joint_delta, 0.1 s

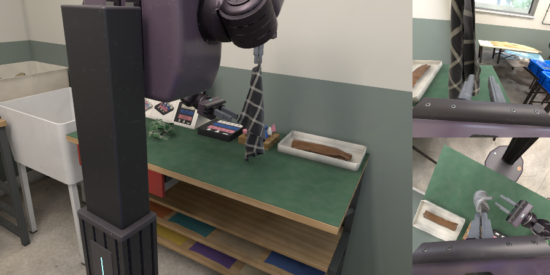R joints 133 -6 -137 78 -63 60 -53, 504 -35 1217, -17 -12 -98, -58 82 0, 2. L joints 64 47 -110 88 5 47 53, 445 22 1015, -7 -98 -17, -100 7 0, 28. Torso joints 877. Base. Camera -546 -568 1404, 76 53 -38, 58 -81 2

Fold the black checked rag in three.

R500499500500500500500498 L490478506497500479499500 B500500500
